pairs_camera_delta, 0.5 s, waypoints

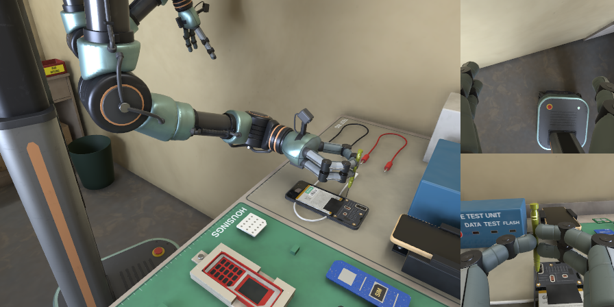R 234 28 567, 76 35 -54, -65 38 -66, 0, tips 0 -10 130, 12 6 131, -12 7 131. L -98 -358 1065, 31 69 65, 54 43 -72, 126, tips 0 75 145, 12 -74 147, -12 -74 147. Base. Camera 398, 0 -86 -51

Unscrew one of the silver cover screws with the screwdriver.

R: position x=+1 y=+6 z=+3 rotation rx=-0.4 ry=+0.1 rz=+0.0 thumb thumb_x=+0 thumb_y=+18 thumb_z=-13 index index_x=+0 index_y=-16 index_z=-12 middle middle_x=+0 middle_y=-17 middle_z=-14 | L: position x=+0 y=+0 z=+0 | base forward=+0 left=+0 turn_left=+0.0
